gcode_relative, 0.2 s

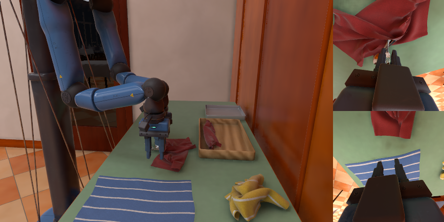R 433 -311 89, 0 0 -100, 100 0 0, 34. L 421 -123 51, 0 0 -100, -64 -77 0, 18. Base. Camera 568 -1043 468, -12 95 -29, 99 13 -1

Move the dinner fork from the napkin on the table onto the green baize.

T2 G91 G1 X-10.0 Y7.3 Z3.3 A0.0 B0.0 C0.0 S22.8
